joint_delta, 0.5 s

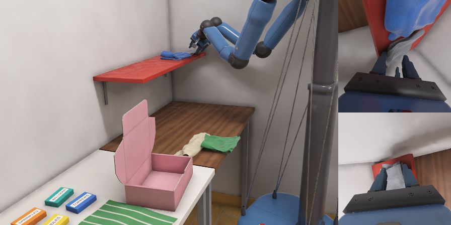R joints -15 27 98 -24 -83 -88, 700 -147 401, 70 -24 -67, -71 -20 -67, 44. L joints -22 24 101 5 -74 -65, 665 -36 402, 69 -37 -62, 71 20 67, 44. Torso joints 841. Base. Camera -544 1575 642, 64 -71 -31, -75 -66 -5

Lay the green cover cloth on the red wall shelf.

R501483579502443474503 L478490566482446522503 B500500500
